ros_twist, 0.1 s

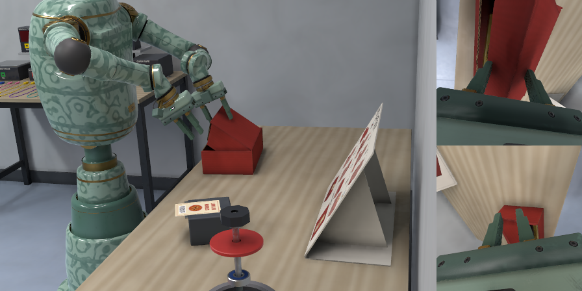R 436 -231 177, 50 18 -85, -86 1 -50, 24. L 460 15 147, 37 2 -93, 93 2 37, 58. Base. Camera 906 -1857 686, -23 92 -31, 97 22 -7

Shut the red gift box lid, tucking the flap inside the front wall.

right_twist: {linear: {x: 0.000, y: 0.000, z: 0.000}, angular: {x: 0.00, y: 0.00, z: 0.00}}
right_gripper: {position: 0.024}
left_twist: {linear: {x: -0.033, y: 0.001, z: -0.078}, angular: {x: 0.00, y: -0.38, z: -0.04}}
left_gripper: {position: 0.053}
cmd_vel: {linear: {x: 0.000, y: 0.000}, angular: {z: 0.00}}
